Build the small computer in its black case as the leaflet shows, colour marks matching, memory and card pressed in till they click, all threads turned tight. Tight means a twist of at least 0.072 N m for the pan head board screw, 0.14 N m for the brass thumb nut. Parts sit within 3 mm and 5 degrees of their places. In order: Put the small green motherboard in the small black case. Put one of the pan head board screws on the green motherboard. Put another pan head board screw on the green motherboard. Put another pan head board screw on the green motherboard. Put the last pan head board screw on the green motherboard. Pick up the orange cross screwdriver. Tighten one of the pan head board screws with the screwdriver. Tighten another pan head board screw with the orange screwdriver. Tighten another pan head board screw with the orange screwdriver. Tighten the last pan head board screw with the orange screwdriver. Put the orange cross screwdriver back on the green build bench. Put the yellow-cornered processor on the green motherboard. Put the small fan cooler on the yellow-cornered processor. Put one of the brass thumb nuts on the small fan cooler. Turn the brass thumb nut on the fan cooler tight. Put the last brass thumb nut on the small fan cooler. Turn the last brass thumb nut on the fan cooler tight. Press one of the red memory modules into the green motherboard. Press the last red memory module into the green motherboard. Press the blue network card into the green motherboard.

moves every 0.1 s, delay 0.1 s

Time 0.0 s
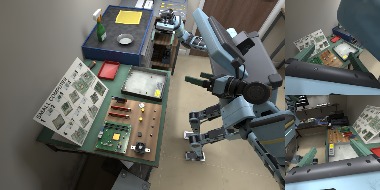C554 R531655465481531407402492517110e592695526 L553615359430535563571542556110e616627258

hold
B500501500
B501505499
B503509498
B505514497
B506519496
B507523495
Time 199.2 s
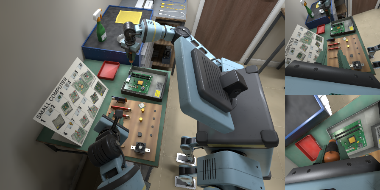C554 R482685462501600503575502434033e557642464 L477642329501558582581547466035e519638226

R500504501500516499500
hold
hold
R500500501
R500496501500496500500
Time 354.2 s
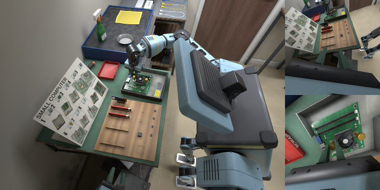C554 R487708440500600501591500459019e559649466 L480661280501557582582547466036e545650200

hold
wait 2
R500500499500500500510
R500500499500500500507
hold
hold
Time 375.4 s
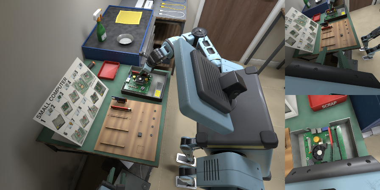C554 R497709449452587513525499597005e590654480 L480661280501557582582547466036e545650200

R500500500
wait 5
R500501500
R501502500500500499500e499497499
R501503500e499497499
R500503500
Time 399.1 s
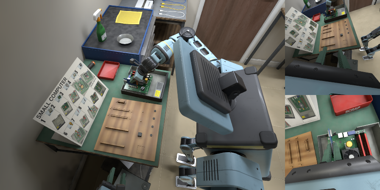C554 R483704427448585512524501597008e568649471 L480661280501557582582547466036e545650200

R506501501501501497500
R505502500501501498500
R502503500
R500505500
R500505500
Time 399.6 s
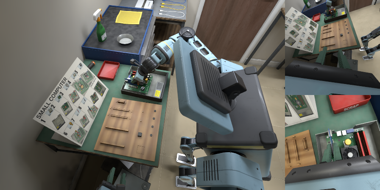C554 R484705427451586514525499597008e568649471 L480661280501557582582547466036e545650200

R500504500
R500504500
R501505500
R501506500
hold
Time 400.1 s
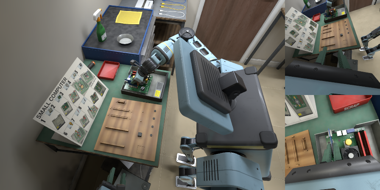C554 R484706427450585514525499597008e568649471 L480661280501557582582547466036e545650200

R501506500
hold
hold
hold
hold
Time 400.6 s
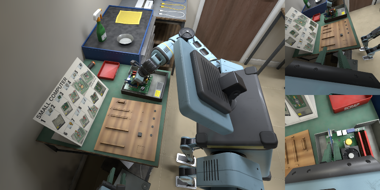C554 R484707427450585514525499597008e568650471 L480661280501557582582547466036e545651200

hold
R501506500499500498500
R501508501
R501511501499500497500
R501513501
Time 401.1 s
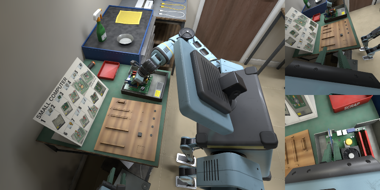C554 R484707427450586513525500597008e568650471 L480661280501557582582547466036e545650200

R502515501500500496500
R502517501
R502519502499500495500
R503522502
R503524502
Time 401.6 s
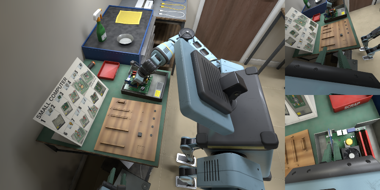C554 R484708427450586513525500597008e568651471 L480661280501557582582547467036e545650200

R498501501500500500500
hold
hold
hold
hold
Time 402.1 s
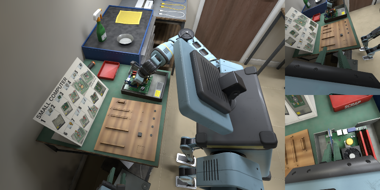C554 R484709427450586513525500597008e568651471 L480661280501557582582547466036e545651200

hold
R500500500
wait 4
R500500500500500500510
R500500500500500500506
hold
hold
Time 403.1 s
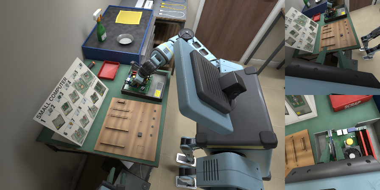C554 R484709427450586513525500597014e568651471 L480661280501557582582547466036e545650200

hold
hold
R499489501
R500476501500500500512
R508467502500500501500
R519465502500500502527
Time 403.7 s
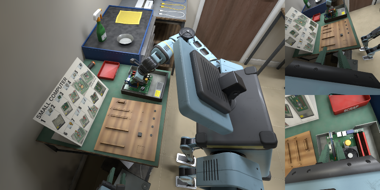C554 R485700427449585513525500597026e570648472 L480661280501557582582547466036e545650200

R531468503501499504500
R537474503501499505520e536496513
R532482503500500504500e530498509
R523488502500500502500
R511495501
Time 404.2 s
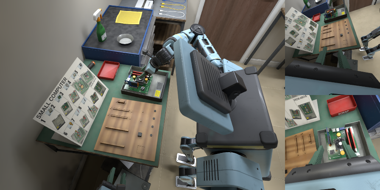C554 R501687429443581513524501597060e585647478 L480661280501557582582547466036e545651200

R503498500500500500500
hold
hold
hold
hold
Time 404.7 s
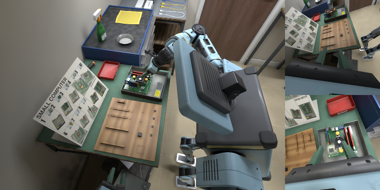C554 R502686429443581513524501597060e586647478 L480661280501557582582547466036e545651200

hold
hold
hold
hold
hold
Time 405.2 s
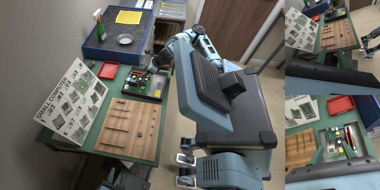C554 R502687429443581513524501597060e586647478 L480661280501557582582547466036e545651200

done
